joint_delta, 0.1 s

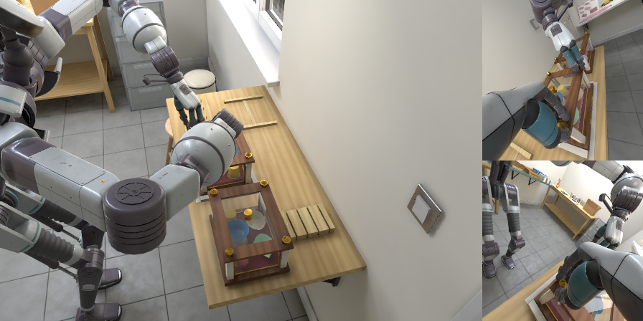R joints 121 51 -107 110 124 -60 -70, 583 -119 165, 0 -1 -100, -41 91 -1, 15, tips 23 40 153, 34 75 154, 9 76 154. L joints 133 57 -122 129 69 -37 29, 576 113 165, 0 0 -100, -61 79 0, 14, tips 22 -41 153, 33 -74 154, 8 -77 154. Torso joints 461. Base. Camera 474 -1040 1067, 19 69 -70, 97 -25 1

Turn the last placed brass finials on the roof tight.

R509525487533455574615486t499512496i498494498m500494498 L516489477458695544229486t500488496i499505498m500507497 B500500500
